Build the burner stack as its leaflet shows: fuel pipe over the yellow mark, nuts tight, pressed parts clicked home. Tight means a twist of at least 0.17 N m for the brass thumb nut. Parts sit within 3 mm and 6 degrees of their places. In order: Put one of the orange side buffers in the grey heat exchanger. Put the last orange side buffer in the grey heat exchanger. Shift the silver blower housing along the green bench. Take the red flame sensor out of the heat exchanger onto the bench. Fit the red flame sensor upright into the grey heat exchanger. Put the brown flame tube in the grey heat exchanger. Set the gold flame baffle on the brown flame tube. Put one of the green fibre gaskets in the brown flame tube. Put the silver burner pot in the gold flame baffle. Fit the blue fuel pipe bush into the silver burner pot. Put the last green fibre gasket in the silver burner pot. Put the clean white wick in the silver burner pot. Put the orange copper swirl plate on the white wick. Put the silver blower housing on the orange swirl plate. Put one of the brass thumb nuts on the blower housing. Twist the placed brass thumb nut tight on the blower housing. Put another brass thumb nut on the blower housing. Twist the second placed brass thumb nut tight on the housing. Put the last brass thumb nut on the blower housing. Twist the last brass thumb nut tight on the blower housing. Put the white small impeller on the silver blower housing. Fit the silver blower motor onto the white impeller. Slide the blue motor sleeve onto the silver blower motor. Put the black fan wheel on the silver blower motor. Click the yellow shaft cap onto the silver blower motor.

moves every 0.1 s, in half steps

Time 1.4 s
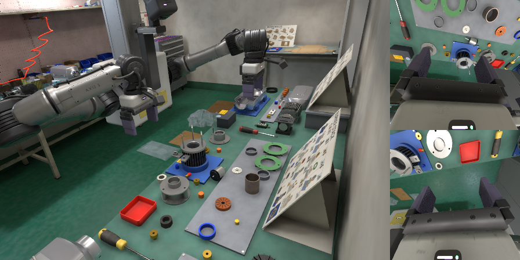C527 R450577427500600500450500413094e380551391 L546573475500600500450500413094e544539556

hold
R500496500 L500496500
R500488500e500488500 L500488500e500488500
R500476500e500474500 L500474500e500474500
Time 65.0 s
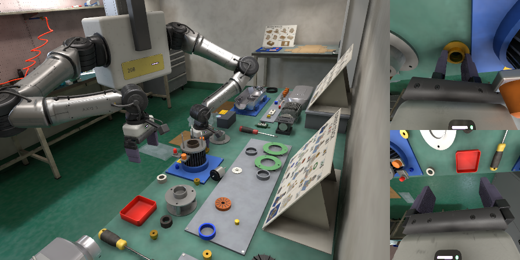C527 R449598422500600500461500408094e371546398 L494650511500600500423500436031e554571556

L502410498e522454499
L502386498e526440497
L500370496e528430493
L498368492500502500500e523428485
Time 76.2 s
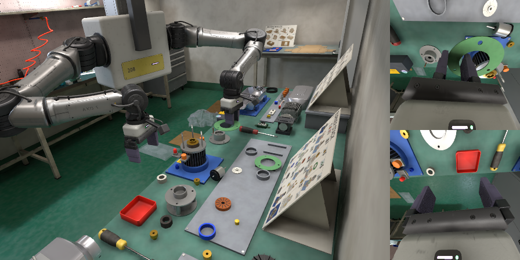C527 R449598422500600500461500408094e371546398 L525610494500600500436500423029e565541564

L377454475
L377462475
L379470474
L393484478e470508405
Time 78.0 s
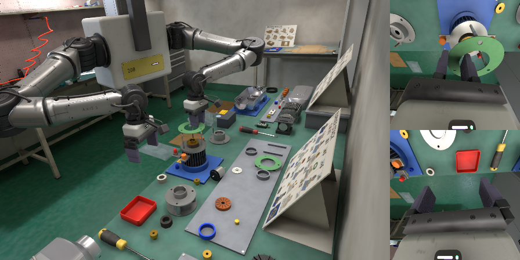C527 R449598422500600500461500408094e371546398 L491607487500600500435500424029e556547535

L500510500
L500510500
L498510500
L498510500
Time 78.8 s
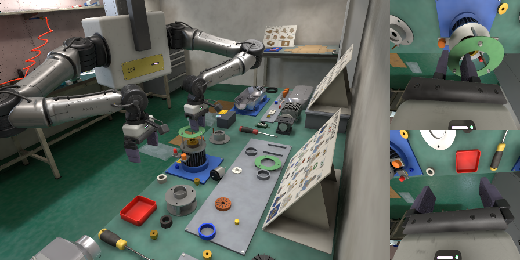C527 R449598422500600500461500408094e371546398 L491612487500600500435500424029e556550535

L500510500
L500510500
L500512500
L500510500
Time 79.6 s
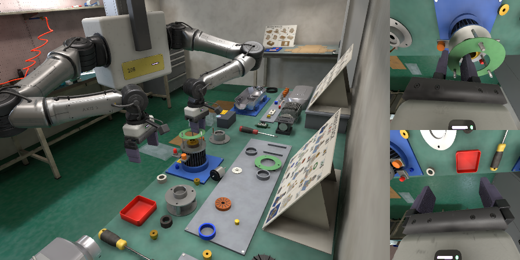C527 R449598422500600500461500408094e371546398 L492615487500600499435499424029e555552535

hold
hold
hold
hold
hold
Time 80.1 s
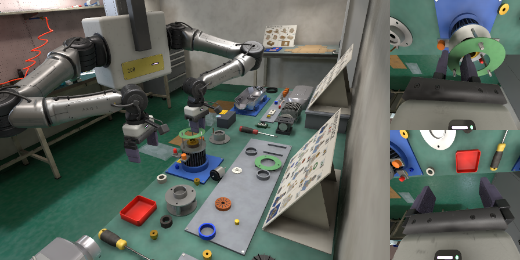C527 R449598422500600500461500408094e371546398 L491614487500600499435499424029e555551535

L500496500502498500500
L500494500
hold
hold
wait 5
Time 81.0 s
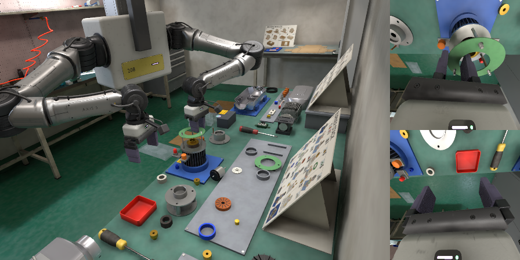C527 R449598422500600500461500408094e371546398 L491613487500600500435500424029e555551535

L500500502502500504500
L500500502508500506500
L500502502508500506500
L500506500
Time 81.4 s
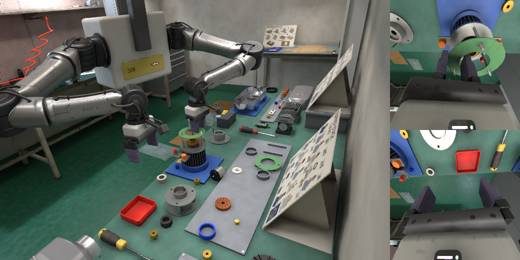C527 R449598422500600500461500408094e371546398 L491613487497600504435501424029e555551535

L500510500502500502500
L500510500
L500510500
L500510500
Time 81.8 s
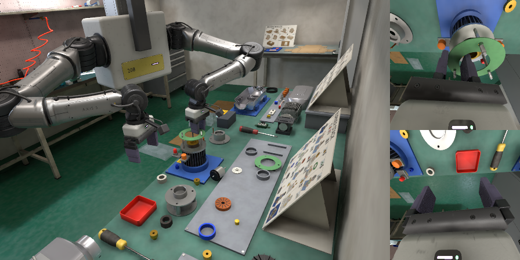C527 R449598422500600500461500408094e371546398 L491615487496600505435501424029e555552535

L500510500
L500510500
L500510500
L500512500
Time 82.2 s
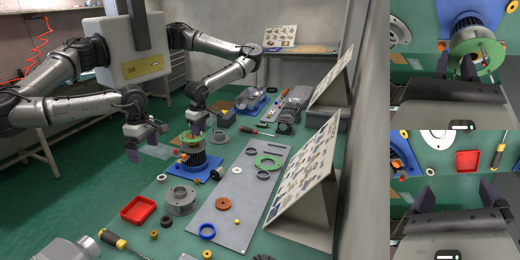C527 R449598422500600500461500408094e371546398 L491618487496600505435501424029e555554535

L500512500
L500510500
L500510500
L500510500
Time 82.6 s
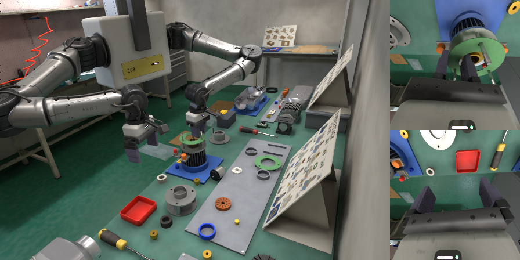C527 R449598422500600500461500408094e371546398 L491620487496600505435501424029e554555536

L500508500
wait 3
L500500500500500500510
L500500500500500500507
hold
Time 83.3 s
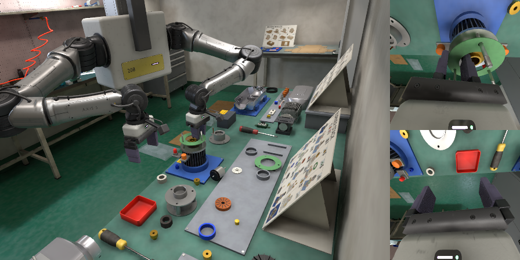C527 R449598422500600500461500408094e371546398 L491621487496600505435501424029e554556536

hold
hold
hold
L500486500
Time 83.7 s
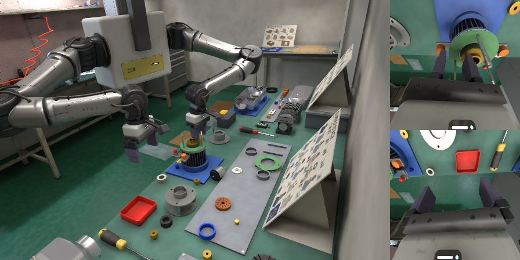C527 R449598422500600500461500408094e371546398 L491621487496600505435501424036e554556536

L500460500
L502426502e512450496
L504396506500502500500
L517406529500508500537
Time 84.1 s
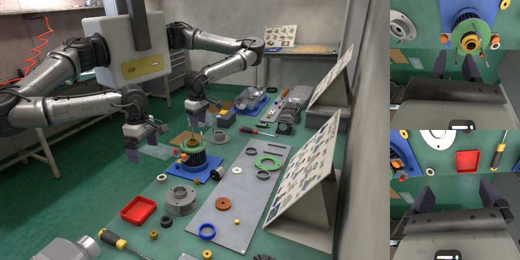C527 R449598422500600500461500408094e371546398 L492604488496600504434501425036e557547535

L537450569502518502500
L552506598502526502500
L554550604502528502500
L550578596502526502500
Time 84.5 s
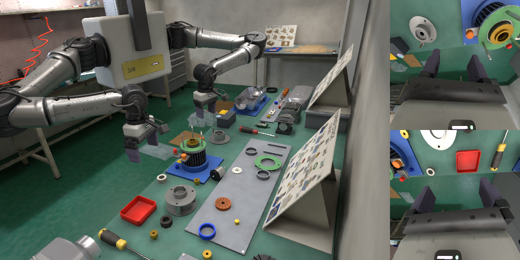C527 R449598422500600500461500408094e371546398 L502607507496600506422501437064e563544555

L547590590502524502500e506526608
L545592588502522502500e500522602
L547592586500522500500e494520596
L541584579500520500500e491516584
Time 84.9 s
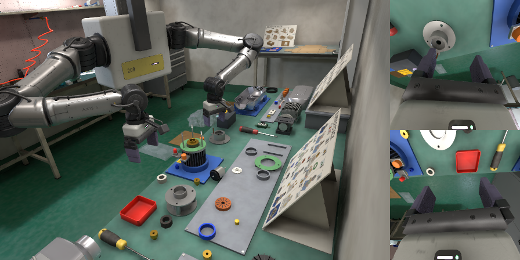C527 R449598422500600500461500408094e371546398 L512626525496600507413500451073e563549576

L534570567500518500500e490510566
L528554551500514500500
L521538535500510500500
L511522522
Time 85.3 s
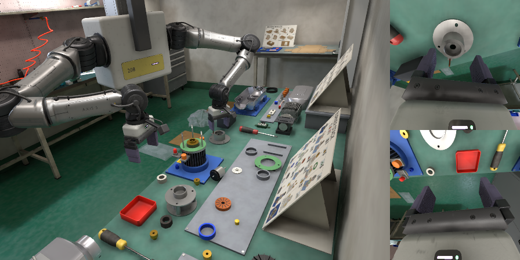C527 R449598422500600500461500408094e371546398 L517636535496600508409500459073e561551588

hold
hold
hold
hold
L502522500
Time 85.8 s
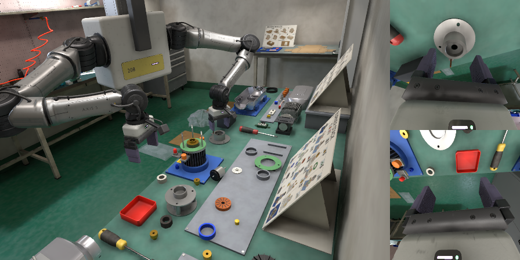C527 R449598422500600500461500408094e371546398 L517637535497600508409500459073e561551589

L502542502502500500500
L500548502
L500542500
L500536500
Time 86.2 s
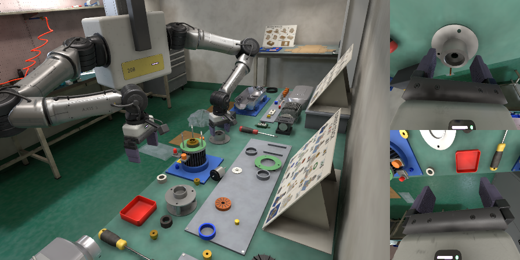C527 R449598422500600500461500408094e371546398 L517645535496600509409500459073e560555586

L500530500
L500518500
hold
hold
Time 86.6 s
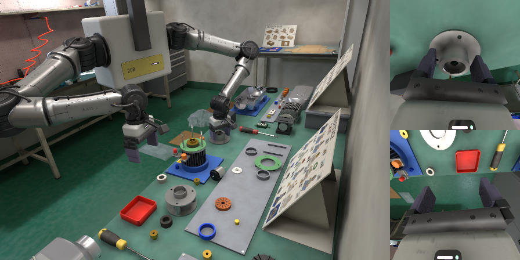C527 R449598422500600500461500408094e371546398 L517650535497600509409500459073e560558585

L500498502500500500460
L498500500500500500460
L500500500500500500460
L500500500
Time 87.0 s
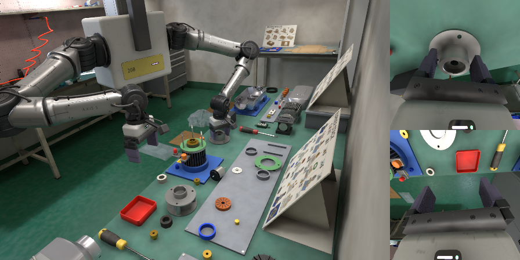C527 R449598422500600500461500408094e371546398 L517650535497600509409500459065e560558585

L500500500500500500460
L500500500500500500460
L500500500500500500490
L500500500500500500490
L500500500500500500490
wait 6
L504480488e506486492
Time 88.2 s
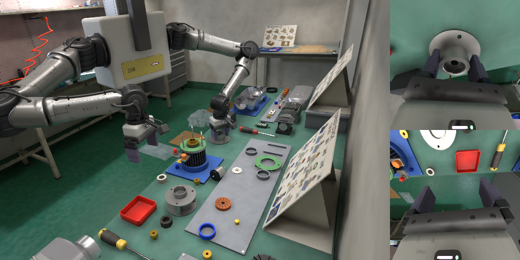C527 R449598422500600500461500408094e371546398 L517650535497600509409500459059e560558585

L505456474500498500500e510476488
L496428454500492500500e513470476
L482412441500486502500e513472464
L467402431500480500500e512474450
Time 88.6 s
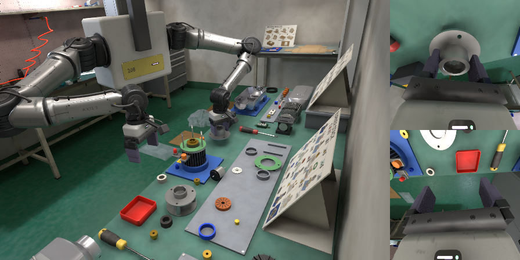C527 R449598422500600500461500408094e371547398 L516637527496600508411500454059e562552581

L459400429500478500500e510476438
L457400430500478500500e507474428
L457402432500478500500e505470424
L457402432500476500500e501468420
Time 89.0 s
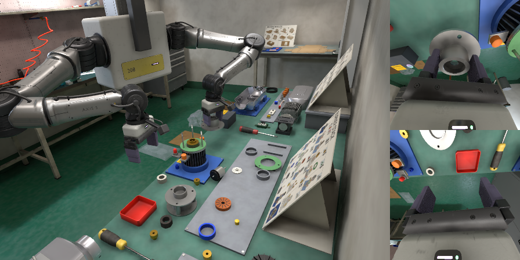C527 R449598422500600500461500408094e371546398 L508616513495600507420500440059e564547566

L455404430500476502500e497466416
L453410424500474502500e491466408
L449422416500472500500e482472399
L443446408500470500500e472484391
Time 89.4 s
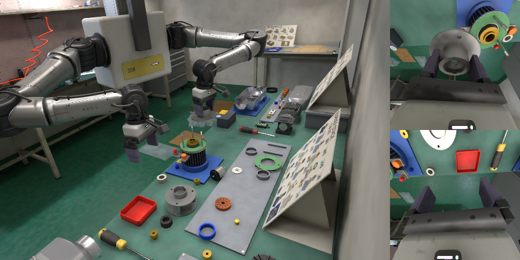C527 R449598422500600500461500408094e371546398 L498598497493600507432500426059e562540547

L440472404500468500500e464494391
L447498416500472500500
L460516435498478500500
L479528465
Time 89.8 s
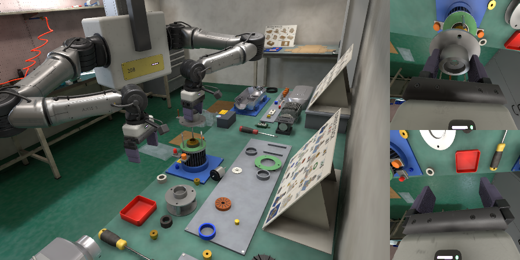C527 R449598422500600500461500408094e371547398 L487596480492600505448501414059e554541528

L494530488
L502522500500500500500
hold
hold
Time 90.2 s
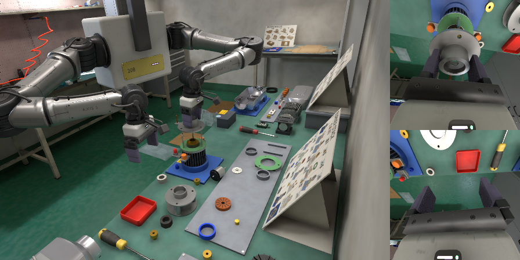C527 R449598422500600500461500408094e371546398 L486600479492600505450500414059e553544527

L500498500
hold
L500502500
L500506500
L500510500
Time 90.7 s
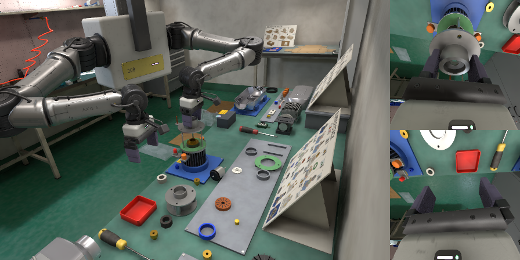C527 R449598422500600500461500408094e371547398 L486601479492600505450500414059e553544527

L500510500
L500510500
L500510500
L500510500
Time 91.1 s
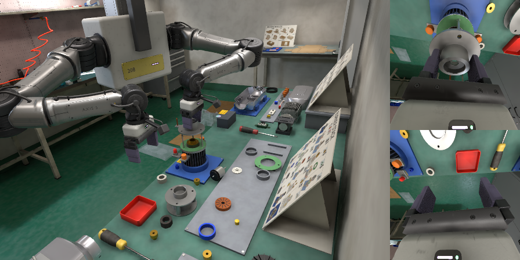C527 R449598422500600500461500408094e371547398 L486603479492600505449500414059e553546527

L500510500
L500510500
L500510500
L500510500
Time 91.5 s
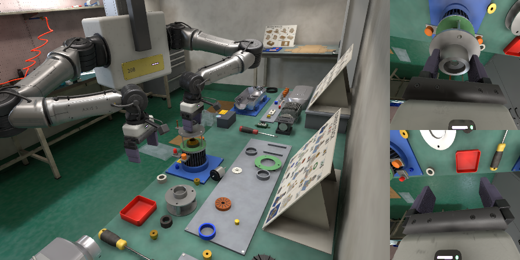C527 R449598422500600500461500408094e371547398 L486606479492600505449500414059e553547527

L500510500
L500510500
L500510500
L500510500
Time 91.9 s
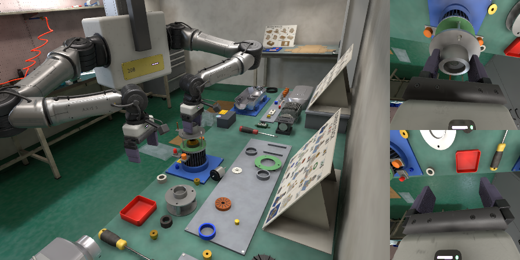C527 R449598422500600500461500408094e371546398 L486608479493600505449500414059e552549527

L502514500
L502514500
L504514498
L502510498
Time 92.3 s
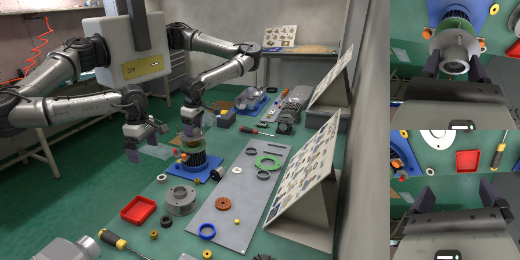C527 R449598422500600500461500408094e371547398 L486610479492600505450500414059e552550528

L502510498
L502510498
L502510500
L502510500
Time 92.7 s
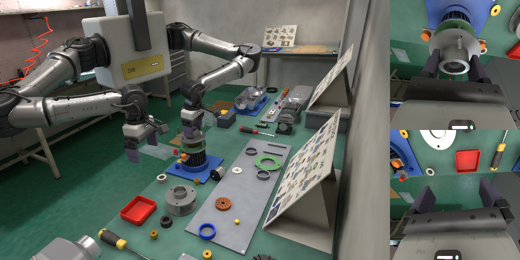C527 R449598422500600500461500408094e371547398 L486613479492600505450500414059e552552528

L502510498
L502510498
L502510498
L502510500
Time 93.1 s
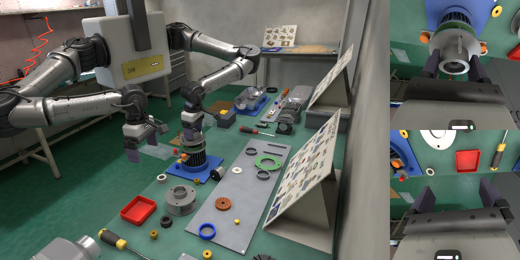C527 R449598422500600500461500408094e371547398 L486615479492600505450500414059e551553528

L502510500e498500498
L502510500e500496498
L502510498e498502498
L502510498e498506500
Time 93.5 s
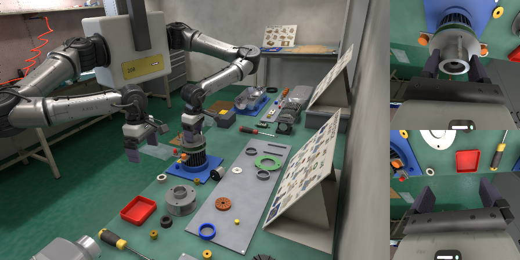C527 R449598422500600500461500408094e371546398 L486617479492600505450500414059e551554528

L502510500
L500512500
L500516502
L498518502
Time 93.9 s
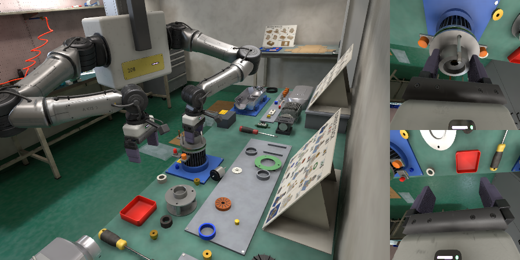C527 R449598422500600500461500408094e371546398 L487619478492600505450501414058e551554528

L496520504
L494508502500500500490
L498502500500500502490
L498500500500500502490
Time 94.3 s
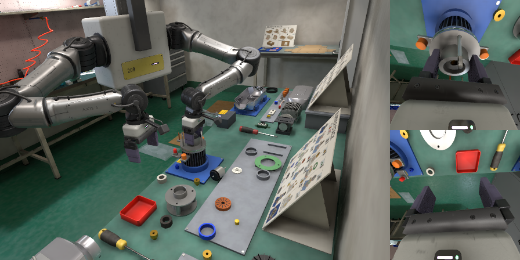C527 R449598422500600500461500408094e371546398 L486621479492600505450500413059e550556528

hold
hold
hold
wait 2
R500502502500502500460 L500500500500500500510
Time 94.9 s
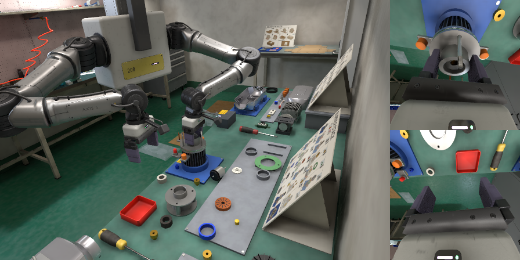C527 R449598422500600500461500408094e371546398 L486621479492600504450500413059e550556528

R500506506504506500460 L500500500500500500505
R501512514512512500460 L500494500
R501520524520524499460 L500472500
R501528532528532499460 L504446502
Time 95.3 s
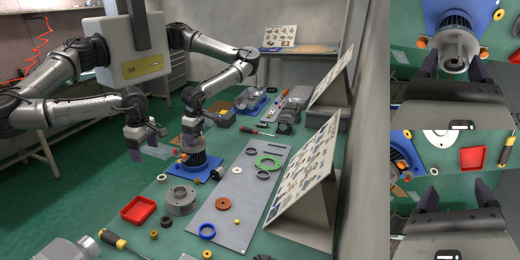C527 R449600425500600508453507412073e370548399 L486619479492600504450500413064e551555528

R503532540532538499460 L522420513500508500500
R504534542534542499467 L545410526500516500530e537432539
R506536546536544499500 L578430545498528498500e547434572
R506536544536544499500 L602460562496538496500e550450608
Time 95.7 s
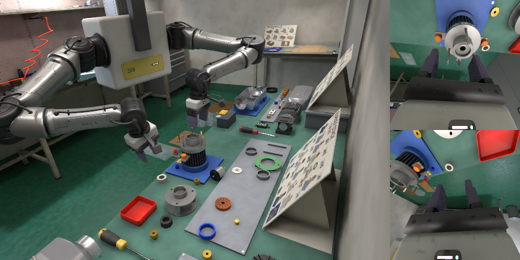C527 R449607433507595530430526434037e368553401 L495603483494600504441499419064e558543536

R506536544536544499500 L615482572496542496500e545462628
R506534544536544499500 L617490572496542496500e533466631
R506534542536544499500 L615492568496542496500e523468631
R505534540536544499500 L610492566496540496500
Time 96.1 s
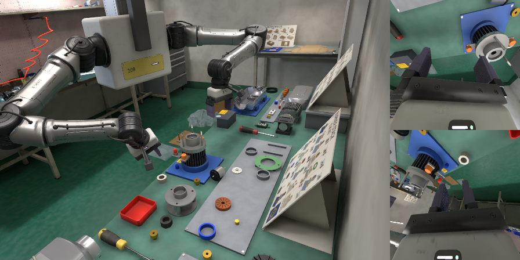C527 R451614442520585549414539467031e363559404 L519600498497600502419499441094e565536563

R505534540536542499500 L596492559498536496500
R505534540536542499500 L580494547498530496500
R505532538536544499500 L557496532498522496500
R505532538536544499500 L537498521500514498500
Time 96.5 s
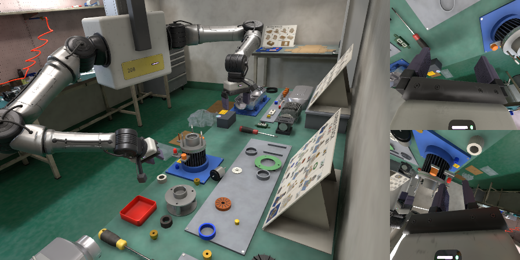C527 R452622450538570561410543506031e358564408 L536598508499600500408500460094e565533582

R505532538536544499500 L518500511
R507534536536544499500 L506500504500502500500
R507534536536544499500
R507534536536544499500
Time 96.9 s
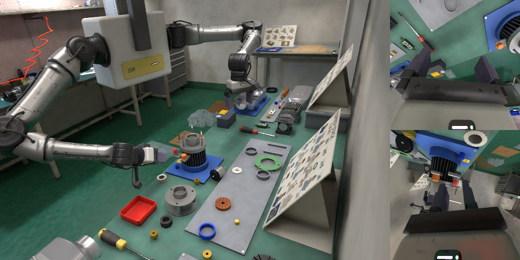C527 R454628458558554562418537544031e354572413 L538598510500600500407500463094e565532584

R507532536536544499500
R507532536536542499500
R507532536534542499500
R505534532534544499500
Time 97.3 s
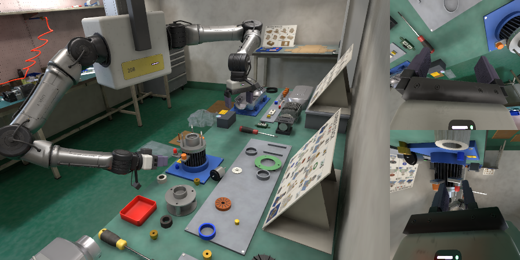C527 R455635465576538553437522575031e349582423 L538598510500600500407500463094e565532584

R505532530532540499500
R503528526528536499500
R503522518522528499500
R501516514518522499500
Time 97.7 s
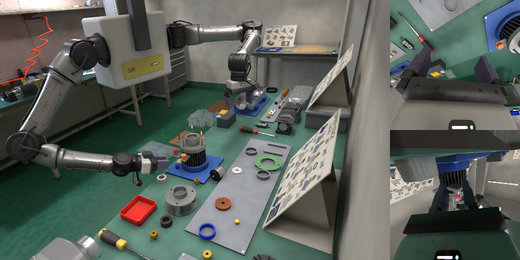C527 R456641470588529538459505591031e342594440 L538598510500600500407500462094e565532584

R502510510512514500500
R502508508506510500500
hold
R500502500502502500500
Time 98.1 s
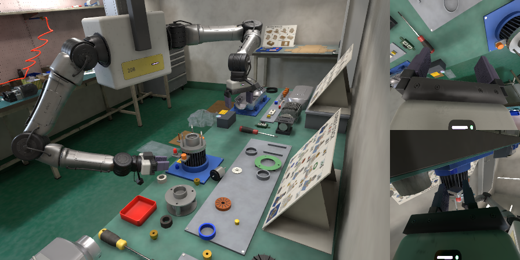C527 R456643472591526533466500594031e340597447 L538598510500600500407500462094e565532584

hold
hold
R518504507
R536508513498500498500
